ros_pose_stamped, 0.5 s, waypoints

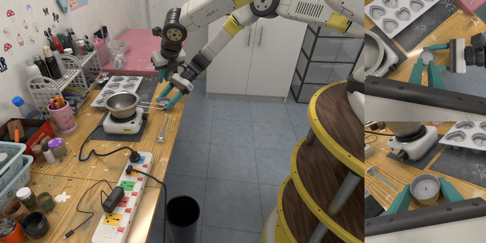R 806 -266 22, 58 60 -55, 72 -70 0, 64. L 784 -219 172, 31 -40 -87, -79 -61 0, 14. Camera 565 594 590, 14 -79 -60, -99 -16 -3
right_pose: {position: {x: 0.8063, y: -0.2661, z: 0.0220}, orientation: {x: -0.810, y: -0.341, z: -0.439, w: 0.186}}
right_gripper: {position: 0.0640}
left_pose: {position: {x: 0.7837, y: -0.2187, z: 0.1717}, orientation: {x: 0.866, y: -0.427, z: 0.233, w: 0.115}}
left_gripper: {position: 0.0140}

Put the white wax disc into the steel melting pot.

right_pose: {position: {x: 0.8068, y: -0.2651, z: 0.0436}, orientation: {x: -0.810, y: -0.341, z: -0.439, w: 0.186}}
right_gripper: {position: 0.0542}
left_pose: {position: {x: 0.7838, y: -0.2185, z: 0.1715}, orientation: {x: 0.866, y: -0.427, z: 0.233, w: 0.115}}
